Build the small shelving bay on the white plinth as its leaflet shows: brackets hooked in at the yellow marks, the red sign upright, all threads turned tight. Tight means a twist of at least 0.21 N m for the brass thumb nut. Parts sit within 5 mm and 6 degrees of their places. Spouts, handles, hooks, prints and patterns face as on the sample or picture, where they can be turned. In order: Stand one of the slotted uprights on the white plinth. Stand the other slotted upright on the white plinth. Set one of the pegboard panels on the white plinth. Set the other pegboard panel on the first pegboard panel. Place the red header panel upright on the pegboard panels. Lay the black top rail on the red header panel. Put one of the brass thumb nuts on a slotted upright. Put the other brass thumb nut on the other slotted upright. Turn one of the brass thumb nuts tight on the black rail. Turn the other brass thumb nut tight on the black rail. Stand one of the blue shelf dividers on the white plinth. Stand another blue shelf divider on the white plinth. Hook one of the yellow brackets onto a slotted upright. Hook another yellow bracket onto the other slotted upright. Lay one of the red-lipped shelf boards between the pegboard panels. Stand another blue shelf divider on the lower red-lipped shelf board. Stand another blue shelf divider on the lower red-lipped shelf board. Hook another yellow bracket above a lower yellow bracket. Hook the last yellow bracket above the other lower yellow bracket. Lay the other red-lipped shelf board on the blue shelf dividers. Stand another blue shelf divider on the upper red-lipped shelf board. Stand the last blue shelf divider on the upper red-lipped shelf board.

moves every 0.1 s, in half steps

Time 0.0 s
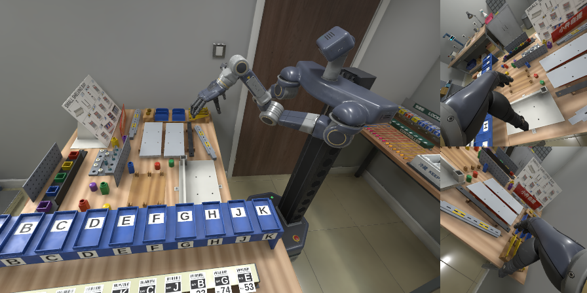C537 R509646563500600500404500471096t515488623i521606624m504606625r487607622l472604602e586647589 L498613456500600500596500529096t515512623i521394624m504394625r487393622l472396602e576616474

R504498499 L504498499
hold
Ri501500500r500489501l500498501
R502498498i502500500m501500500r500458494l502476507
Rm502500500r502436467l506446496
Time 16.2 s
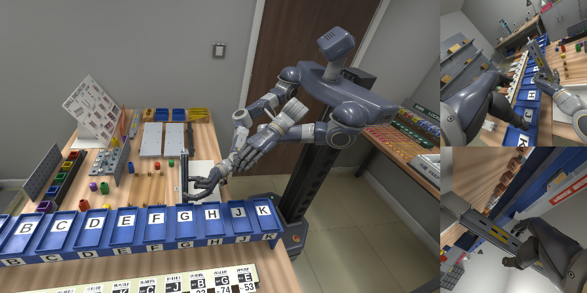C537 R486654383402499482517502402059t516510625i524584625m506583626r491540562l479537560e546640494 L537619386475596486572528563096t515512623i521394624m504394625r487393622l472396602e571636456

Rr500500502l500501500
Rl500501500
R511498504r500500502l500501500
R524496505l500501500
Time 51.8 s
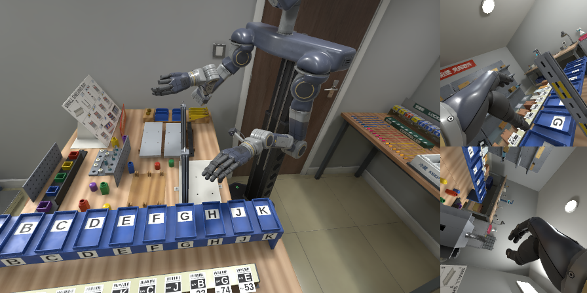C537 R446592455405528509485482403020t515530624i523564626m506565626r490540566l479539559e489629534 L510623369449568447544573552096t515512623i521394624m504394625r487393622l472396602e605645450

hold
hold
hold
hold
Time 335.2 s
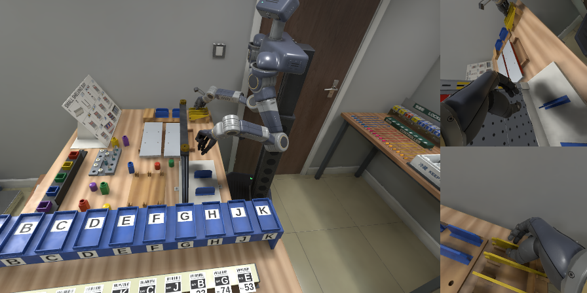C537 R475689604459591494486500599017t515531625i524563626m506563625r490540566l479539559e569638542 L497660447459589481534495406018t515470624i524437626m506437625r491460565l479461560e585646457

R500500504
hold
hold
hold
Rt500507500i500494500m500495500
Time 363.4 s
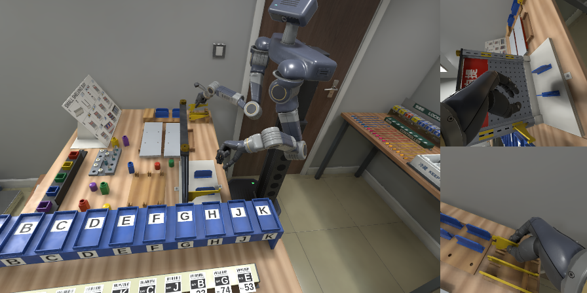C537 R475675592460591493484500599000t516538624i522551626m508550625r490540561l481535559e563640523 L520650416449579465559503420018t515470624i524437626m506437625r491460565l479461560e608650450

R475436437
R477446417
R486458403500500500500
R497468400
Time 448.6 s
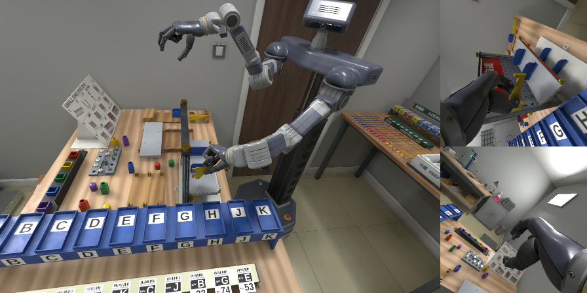C537 R463554454449586499417451473056t515511624i523582625m506582625r490540566l478540559e556580488 L504631386438578492515502401000t515460624i524447625m507447625r490460560l481464559e579613420

L502498504498500501500
L503498505
hold
hold
hold
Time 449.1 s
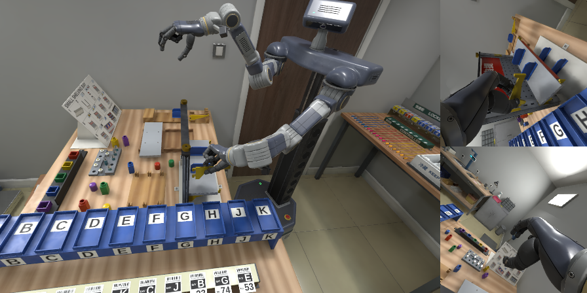C537 R463554454449586499417451473056t515511624i523582625m506582625r490540566l478540559e556580488 L504631386438578492514501401000t515460624i524447625m507447625r490460560l481464559e579614420

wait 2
L503496505
hold
L501498506
hold
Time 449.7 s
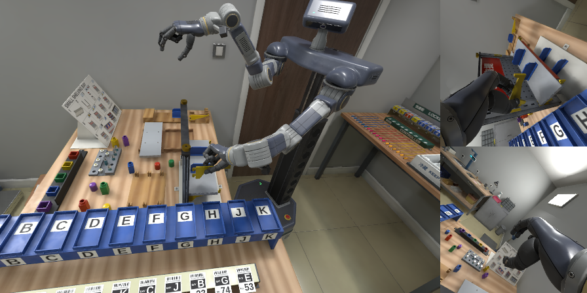C537 R463554454449586499417451473056t515511624i523582625m506582625r490540566l478540559e556580488 L504631386438578492514501401000t515460624i524447625m507447625r490460560l481464559e579614420

hold
L499498503503500501500
L496498502504498500500
L496496502504498500500
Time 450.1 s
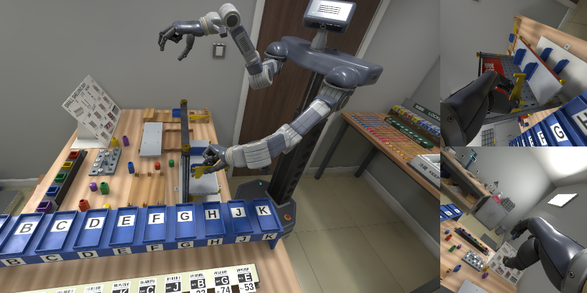C537 R463554454449586499417451473056t515511624i523582625m506582625r490540566l478540559e556580488 L503632386438578493515503401000t515460624i524447625m507447625r490460560l481464559e579613420

L496496502504498503500
L495498503
L493498504
L490496503500500500500
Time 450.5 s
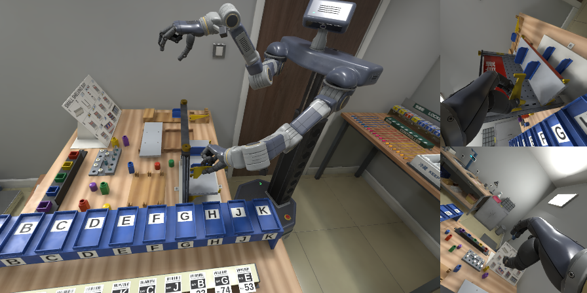C537 R463554454449586499417451473056t515511624i523582625m506582625r490540566l478540559e556580488 L502631386437578494516505401000t515460624i524447625m507447625r490460560l481464559e579612419

L489498501
L491498500
L492498502
L496498505
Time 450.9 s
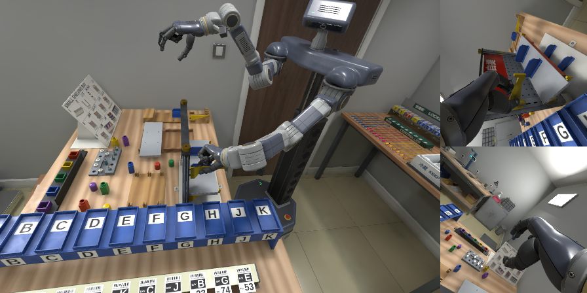C537 R463554454449586499417451473056t515511624i523582625m506582625r490540566l478540559e556580488 L499631385438578494516505401000t515460624i524447625m507447625r490460560l481464559e578609418

hold
hold
hold
L496498502
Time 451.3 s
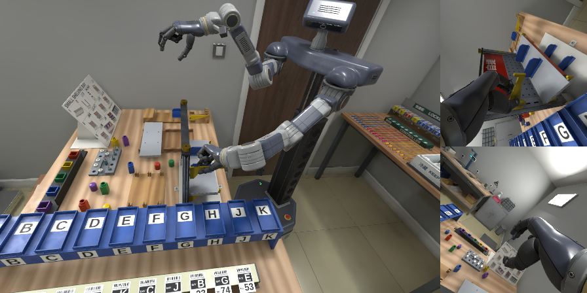C537 R463554454449586499417451473056t515511624i523582625m506582625r490540566l478540559e556580488 L499631385438578494516505401000t515460624i524447625m507447625r490460560l481464559e578609418

L492500502
L495504503
L500510504
L503512505
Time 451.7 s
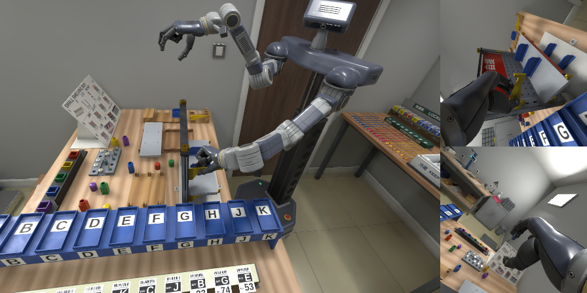C537 R464554454449586499417451473056t515511624i523582625m506582625r490540566l478540559e556580488 L498633385438578494516505401000t515460624i524447625m507447625r490460560l481464559e578608418

L506510506
L505504504
hold
hold
hold
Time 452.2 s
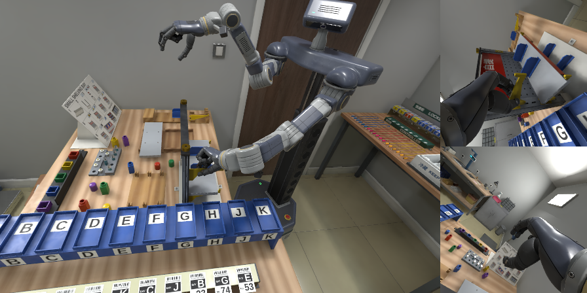C537 R463554454449586499417451473056t515511624i523582625m506582625r490540566l478540559e556580488 L498634385437578494516505401000t515460624i524447625m507447625r490460560l481464559e578609418

E499500
E485498
E459495
E426491
E394487
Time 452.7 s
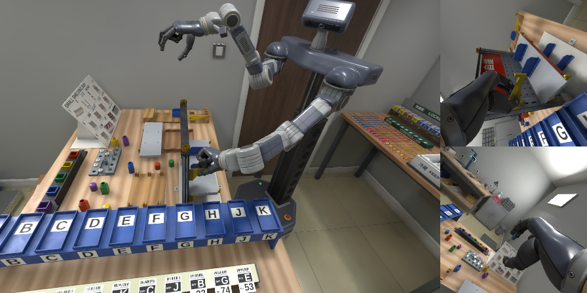C537 R463554454449586499417451473056t515511624i523582625m506582625r490540566l478540559e556580488 L498634385437578494516505401000t515460624i524447625m507447625r490460560l481464559e578609418

E370484
E355482
E352481
E361482
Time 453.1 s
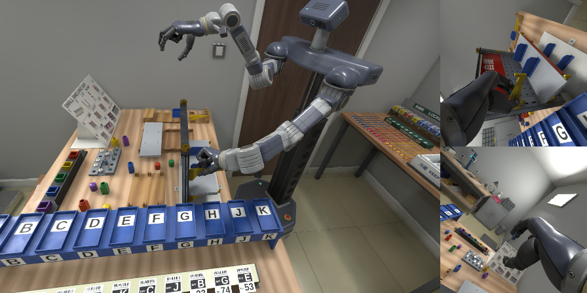C537 R463554454449586499417451473056t515511624i523582625m506582625r490540566l478540559e556580488 L498634385437578494516505401000t515460624i524447625m507447625r490460560l481464559e578609418

E381485
E410489
E445493
hold
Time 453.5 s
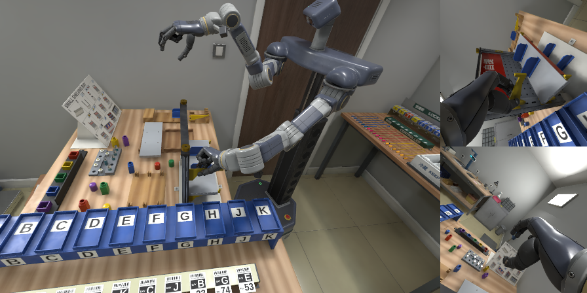C537 R463554454449586499417451473056t515511624i523582625m506582625r490540566l478540559e556580488 L498634385437578494516505401000t515460624i524447625m507447625r490460560l481464559e578609418

hold
hold
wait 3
Rt500503500i500497500m500497500 Lt502479491i497510496m499510495l500501501
Rt500512500i500488500m500489500 Lt501492497i499504498m500504498
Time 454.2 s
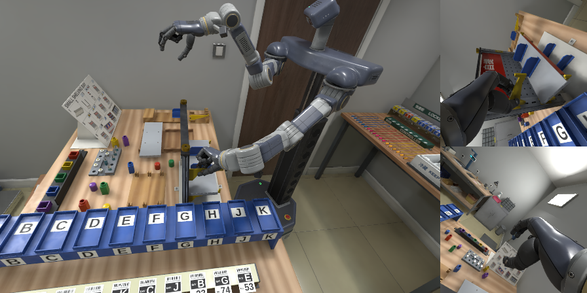C537 R463554454449586499417451473055t515512624i523581625m506582625r490540566l478540559e556580488 L498634385437578494516505401000t515460624i524447625m507447625r490460560l481464559e578609418

Rt500512500m500488500 Lt500501500i500499500m500499500l500499500
Rt500511500i500488500m500488500 Lt500502500i500498500m500498500l500499499
Rt500510500i500493500m500490500 Lt500503500i500497500m500497500
Rt500508500i500495500m500495500 Lt500503500i500496500m500496500l501500500
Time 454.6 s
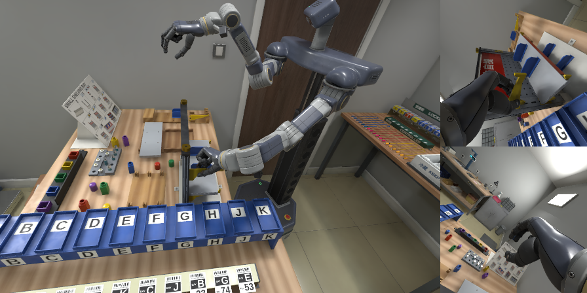C537 R463554454449586499417451473027t515525625i523567625m506567625r490540566l478540559e556580488 L498634385437578494516505401003t515463624i524445625m507444625r490460560l480464558e578609418

Rt500503500i500495500m500496500 Lt500506500i500493500m500493500r500500502l500499501
Rt500501500i500498500m500499500 Lr500499503l500499500
Rt501508498i500495499m500495499r500501498l501500499 Lr500500504l500498501
Rt500503499i500498499m500499499r500501500l501499500 Lr500499503
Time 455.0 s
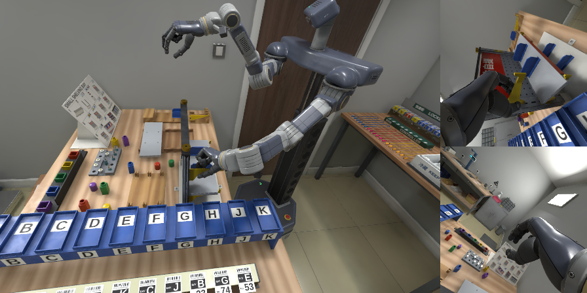C537 R463554454449586499417451473018t515530624i523563625m506563625r490540566l478540559e556580488 L498634385438578494516505401015t515468624i524438625m507438625r490460563l479463559e578609418

Rt501508498i500495499m500496499r500500498l501500499 Lr500500502l500499500
Rt499497501i500502501m500501501r500500501l500500501 Lr500500502l500499500
L505496505
Rm500502501 L511482507
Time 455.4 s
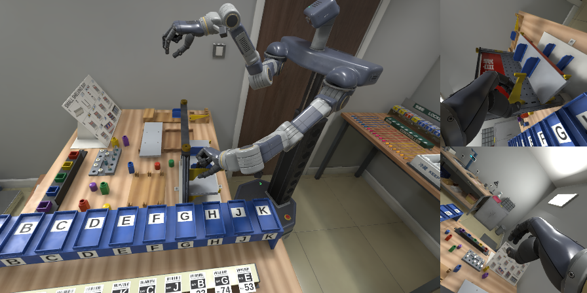C537 R463554454449586499417451473015t515532624i523563626m506562625r490540566l479539559e556580488 L499634385438578494516505401016t515469624i524438625m507437625r491460565l479462559e578610418

L519466507
R503500506 L527452508
R503504510498502500500 L532448510
R503526532494506499500 L523454507
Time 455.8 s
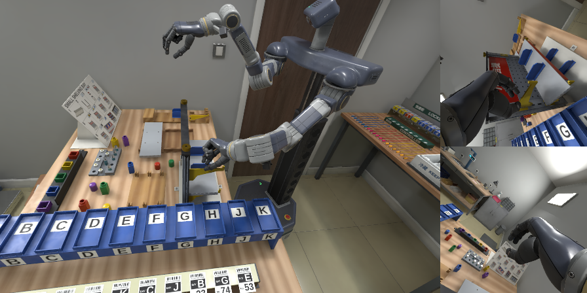C537 R464555455449586498417450474017t515531624i523563626m506563625r490540566l479539560e557581488 L504624386437578494516505401016t515469624i524438625m507437625r490460565l479461560e578611419

R502548556490512497500 L511466507502498500500
R502566570485518496500 L501476506
R503572576483520494500 L497482507500498500500
R503576580483520494500 L499486506
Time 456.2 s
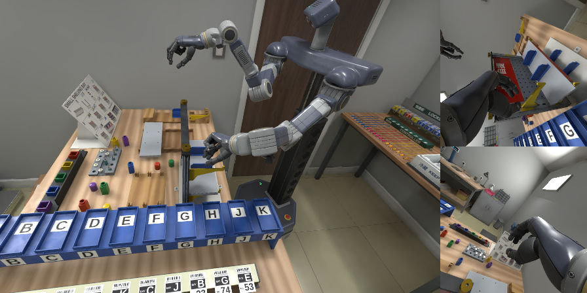C537 R464570470451587495413451491017t515531624i523563626m506563625r490540566l479539560e559595488 L504619387438578493517506402016t515469624i524438625m507437625r490460565l479461560e578609419

R503574580485522494500e517564508 L499486504500498502500
R503574578485522494500e518558510 L499486504500498502500
R505574578485522494500e514554512 L499486504
R505574578485524492500 L499488506500498500500
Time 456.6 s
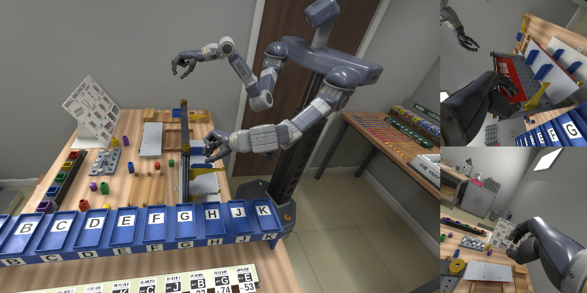C537 R465586486454588492412455511017t515531624i523563626m506563625r490540566l479539560e564609490 L504617387437577493518506402016t515469624i524438625m507437625r490460565l479461560e577608419

R505574578485524492500 L499490506500496500500
R505574580485524494500 L499490506
R505574580487524494500 L499492504498498502500
R507572580487526492500 L499492504498498502500
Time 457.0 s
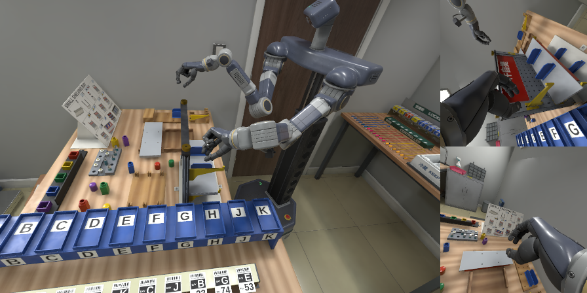C537 R466603503457590490413462532017t515531624i523563626m506563625r490540566l479539560e566620494 L503615387437577491520506402016t515469624i524438625m507437625r490460565l479461560e577608420

R509572579487526492500e513536518 L499494504
R509572579487526494500e515536520 L499494504500498500500
R511572577487528494500e513536522 L501496504500496500500
R511574579487530494500e509536523 L501498506
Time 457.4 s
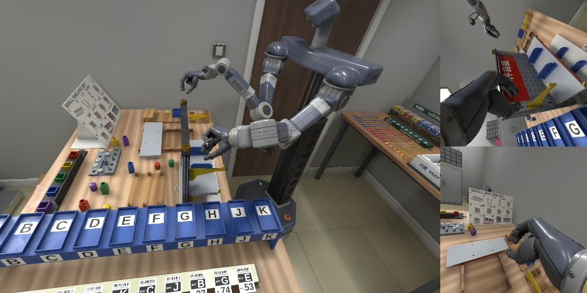C537 R468619520459591489421470553017t515531624i523563626m506563625r490540566l479539560e569629499 L502615388437577490522506403016t515469624i524438625m507437625r490460565l479461560e576609420

R511574579487528494500e509534523 L501498504500498502500
R513572579487528494500 L501500504500498502500
R513572577487530494500 L501500504
R515572577487530496500 L501500504500498500500
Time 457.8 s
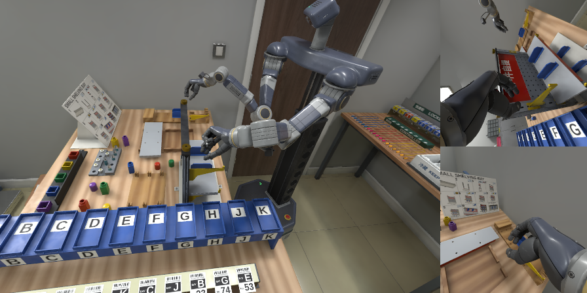C537 R470635537460591489433480572017t515531624i523563626m506563625r490540566l479539560e572636504 L502615388436576490524506403016t515469624i524438625m507437625r490460565l479461560e576610421

R515574577489530495500 L501500504500496500500
R517574576489530495500 L501502504
R517574576489532495500e505516518 L501504504500498502500
R517574574489532495500 L501504504500498502500
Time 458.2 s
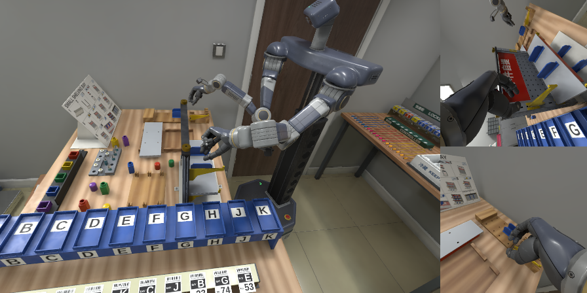C537 R474652553461591490452488587017t515531624i523563626m506563625r490540566l479539560e574641510 L502616388436576488526507404016t515469624i524438625m507437625r490460565l479461560e576611422

R518574572489532495500 L500504502
R519576574490532497500 L500502502500498500500
R518576572490530499500 L503504504500496500500
R520572568492530499500 L503504504
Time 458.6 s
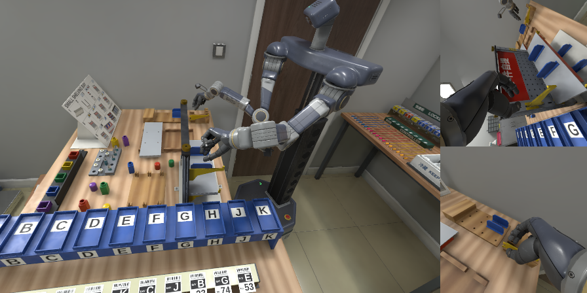C537 R477668569460591492473496596017t515531624i523563626m506563625r490540566l479539560e574645514 L502617388436576487528507404016t515469624i524438625m507437625r490460565l479461560e576612422

R519566560492528499500 L500504502500498502500
R514552542494518499500
R507538523498510498500e494500503 L502500502
R503520510
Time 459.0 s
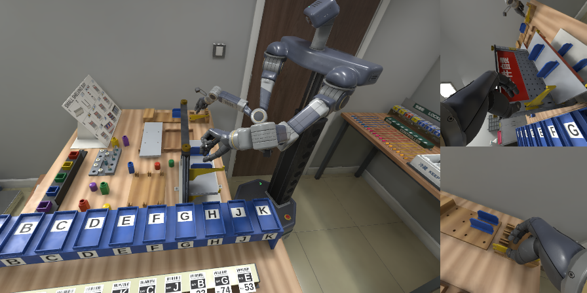C537 R479679577460591494485500599017t515531624i523563626m506563625r490540566l479539560e573647517 L501617388436575487528507404016t515469624i524438625m507437625r490460565l479461560e577613423

R502506502
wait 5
R502498500
hold
L502498500
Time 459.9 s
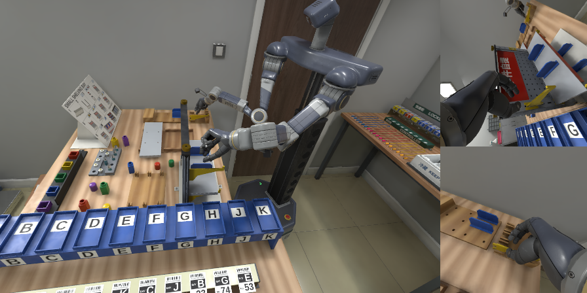C537 R479679576460592494485500599017t515531624i523563626m506563625r490540566l479539560e573646517 L501617388436575487528507404016t515469624i524438625m507437625r490460565l479461560e577613423

hold
hold
R500516500
R500532500498498502500
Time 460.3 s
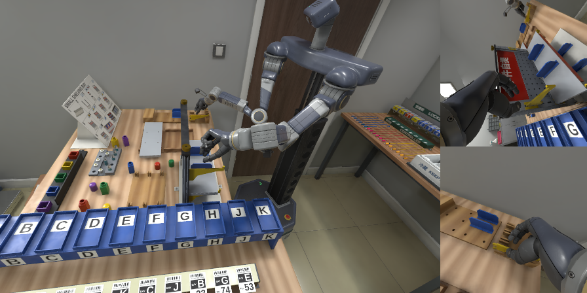C537 R479680576460591494485500599017t515531624i523563626m506563625r490540566l479539560e574647517 L501617388436575487528507404016t515469624i524438625m507437625r490460565l479461560e577613423

R502536500
R502532502 L503498504
R502528502
R502524502
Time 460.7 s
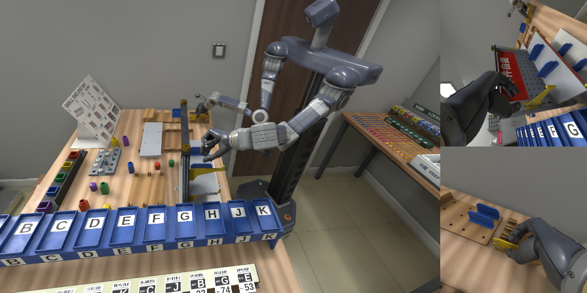C537 R479688576459591493484500599017t515531624i523563626m506563625r490540566l479539560e576649520 L501617388436575487528507404016t515469624i524438625m507437625r490460565l479461560e577613423

R502514500
hold
R502500502
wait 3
Rt500506500i500494500m500495500
